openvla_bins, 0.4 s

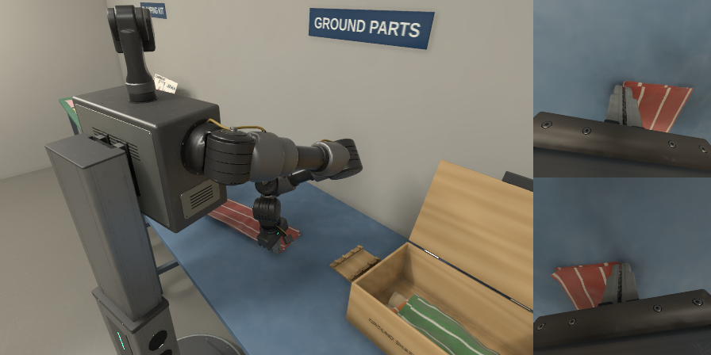R 37 252 1142, 17 74 66, -60 61 -53, 2. L -285 132 1363, 17 74 65, 59 -60 53, 2. Base. Camera 803, -1 -87 -49

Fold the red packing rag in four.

127 130 127 128 128 128 0 126 130 127 128 128 128 0 128 128 128
